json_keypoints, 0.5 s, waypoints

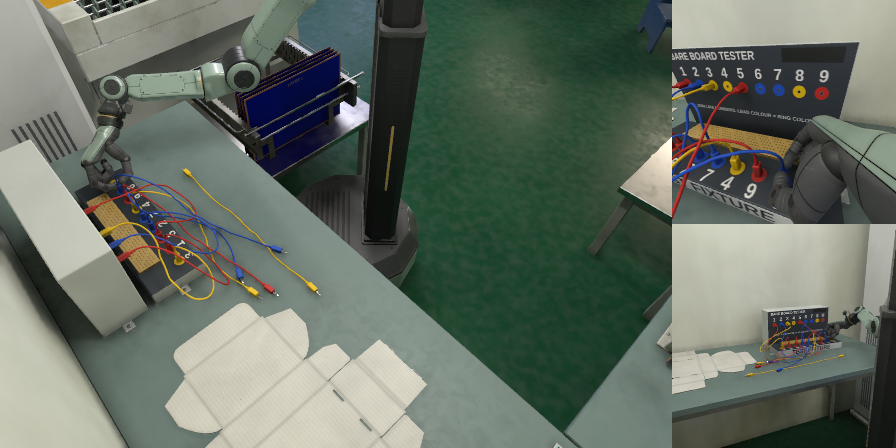R 632 376 817, -39 43 -81, 73 68 1, 0, tips 26 41 129, 25 68 131, 8 54 76, -13 51 67. Base. Camera 28 1259 1761, 1 -63 -78, -100 -2 0
{"arm": {"points": [679.6, 323.4, 914.0, 625.0, 368.6, 816.6, 640.0, 382.6, 816.8], "thumb": [26.1, 41.2, 128.9], "index": [24.5, 67.6, 130.7], "middle": [8.2, 54.1, 75.6], "ring": [-13.5, 51.4, 67.1]}, "base": [0.0, 0.0, 0.000]}

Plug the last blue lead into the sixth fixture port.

{"arm": {"points": [680.3, 321.7, 913.9, 623.8, 365.3, 816.7, 641.4, 381.6, 816.7], "thumb": [26.8, 39.1, 128.6], "index": [24.8, 69.4, 131.0], "middle": [8.2, 53.3, 76.2], "ring": [-13.4, 50.6, 67.6]}, "base": [-0.1, 0.0, 0.000]}
